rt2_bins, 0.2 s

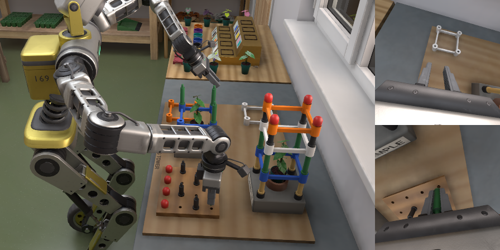R 424 -455 67, 1 0 -100, -31 -95 -1, 14. L 550 102 148, 66 -12 -74, -18 -98 0, 30. Base. Camera 221 -1229 854, 13 82 -56, 99 -14 3

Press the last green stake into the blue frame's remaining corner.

0 123 152 148 128 128 128 255 128 128 128 128 128 128 186 128 128 128
